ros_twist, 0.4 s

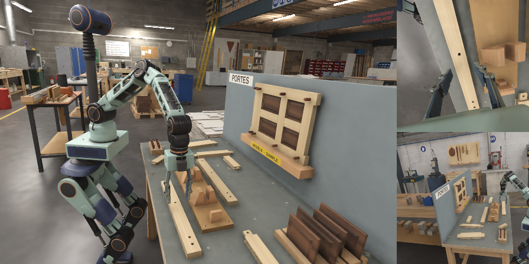R 486 -357 77, 0 1 -100, 92 40 0, 62. Base. Camera 596 -1095 564, -6 95 -30, 100 7 4

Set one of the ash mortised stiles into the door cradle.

twist: {linear: {x: -0.008, y: -0.002, z: -0.098}, angular: {x: -0.02, y: 0.00, z: 0.00}}
gripper: {position: 0.062}
cmd_vel: {linear: {x: 0.000, y: 0.000}, angular: {z: 0.000}}
